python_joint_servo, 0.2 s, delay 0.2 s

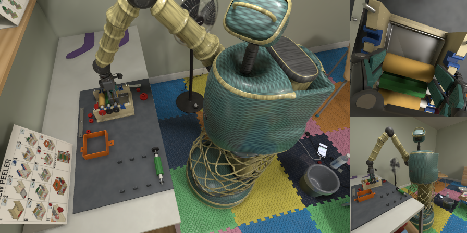R joints 144 -5 -16 115 24 -34 148, 663 -323 107, -1 -1 -100, -3 100 -1, 92. Torso joints 554. Base. Camera 434 568 1012, -9 -58 -81, -98 20 -4
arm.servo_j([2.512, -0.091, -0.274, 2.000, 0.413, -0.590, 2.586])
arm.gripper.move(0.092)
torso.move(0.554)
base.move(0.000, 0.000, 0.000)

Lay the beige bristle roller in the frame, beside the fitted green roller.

arm.gripper.move(0.103)
